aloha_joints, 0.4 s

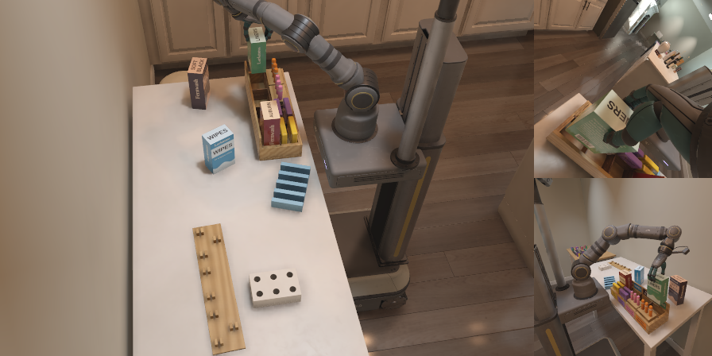R joints 10 43 -49 65 0 105 121, 338 -320 244, -1 0 -100, -100 -4 1, 47, tips 13 7 104, 18 66 105, 4 67 105. Torso joints 576. Base. Camera 529 1254 1373, -9 -64 -76, -99 14 1
[0.183, 0.755, -0.859, 1.132, -0.005, 1.832, 2.109, 0.58, 0.013, 0.007, 0.104, 0.018, 0.066, 0.105, 0.004, 0.067, 0.105, 0.576, 0.000, 0.000, 0.000]

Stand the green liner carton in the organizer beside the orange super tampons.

[0.177, 0.801, -0.840, 1.234, 0.038, 1.717, 2.170, 0.40, 0.013, 0.019, 0.103, 0.018, 0.058, 0.104, 0.004, 0.063, 0.104, 0.576, 0.000, 0.000, 0.000]
